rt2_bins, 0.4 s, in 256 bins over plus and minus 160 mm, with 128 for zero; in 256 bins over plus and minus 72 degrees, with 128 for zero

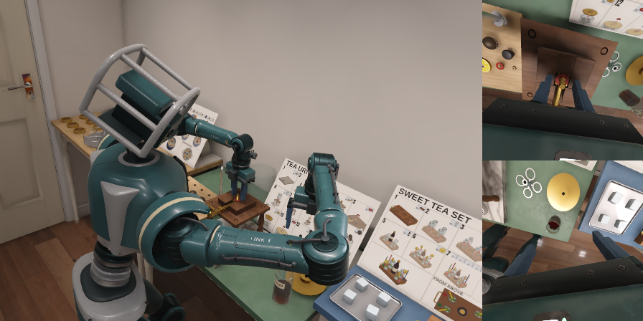R 439 -233 285, 0 1 -100, 67 -74 0, 110. L 426 130 193, 1 0 -100, 19 -98 0, 40. Base. Camera -192 -808 907, 49 74 -45, 85 -52 7

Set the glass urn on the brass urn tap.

0 128 128 128 128 128 128 0 161 143 129 129 125 102 163 128 128 128
